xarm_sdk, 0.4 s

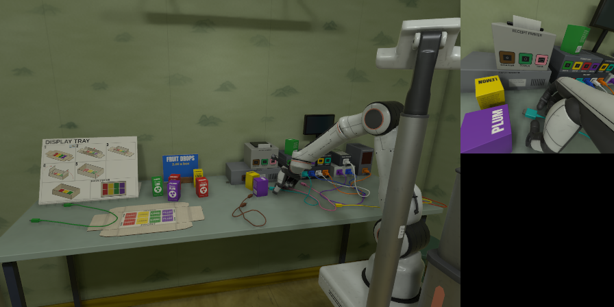R 688 158 819, 26 33 -91, 86 -51 6, 16, tips 25 39 153, 25 92 157, 9 61 103, -14 56 89, -30 55 80. Base. Camera -563 670 1391, 94 -21 -27, -21 -98 1
arm.set_servo_cartesian([687.8, 158.1, 818.6, 176.5, -24.6, 61.0])
arm.set_gripper_position(101)
arm.move_thumb(25.1, 39.3, 153.5)
arm.move_index(24.7, 92.2, 156.8)
arm.move_middle(9.1, 61.3, 102.6)
arm.move_ring(-13.9, 56.3, 89.3)
arm.move_little(-30.3, 55.0, 79.9)
base.move(0.0, 0.0, 0.0)

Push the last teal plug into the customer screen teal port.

arm.set_servo_cartesian([687.1, 161.1, 813.8, 176.5, -24.6, 62.9])
arm.set_gripper_position(135)
arm.move_thumb(22.3, 33.6, 155.8)
arm.move_index(24.2, 92.3, 156.8)
arm.move_middle(9.1, 62.2, 105.4)
arm.move_ring(-13.9, 56.7, 93.1)
arm.move_little(-29.3, 54.9, 83.6)
base.move(0.1, 0.0, 0.0)
